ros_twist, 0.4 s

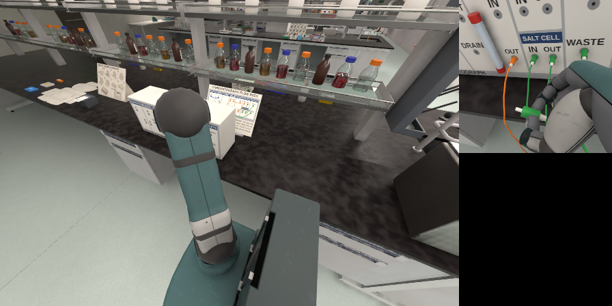R 427 -313 931, 76 6 -65, -9 -98 -19, 1, tips 17 35 106, 19 56 108, 7 45 63. Base. Head -66 46. Camera -27 99 1551, 29 -64 -72, -91 -41 0

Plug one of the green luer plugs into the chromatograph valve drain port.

twist: {linear: {x: 0.024, y: -0.015, z: 0.057}, angular: {x: 0.61, y: -0.54, z: -0.65}}
gripper: {position: 0.000}
thumb: {thumb_x: 0.000, thumb_y: 0.000, thumb_z: 0.000}
index: {index_x: 0.000, index_y: 0.000, index_z: 0.000}
middle: {middle_x: 0.000, middle_y: 0.000, middle_z: 0.000}
cmd_vel: {linear: {x: 0.000, y: 0.000}, angular: {z: 0.000}}
head: {pan: 0.00, tilt: 0.00}
